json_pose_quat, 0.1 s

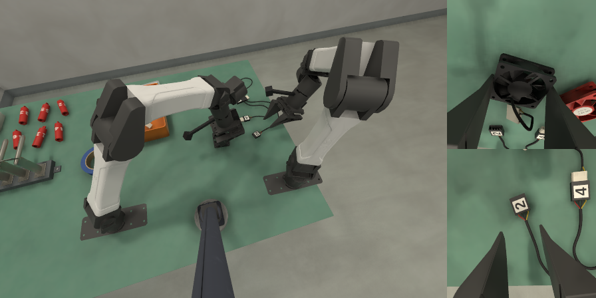R 273 -274 67, -9 46 -88, 99 17 -2, 40. L 273 -84 21, 1 -23 -97, 100 6 0, 61. Camera -97 -15 627, 46 -11 -88, -23 -97 0
{"right": {"position": [0.273, -0.274, 0.067], "rotation": [0.189, -0.629, -0.740, -0.149], "gripper": 0.040}, "left": {"position": [0.273, -0.084, 0.021], "rotation": [0.083, 0.679, 0.725, -0.081], "gripper": 0.061}}

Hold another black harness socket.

{"right": {"position": [0.274, -0.274, 0.068], "gripper": 0.055}, "left": {"gripper": 0.056}}
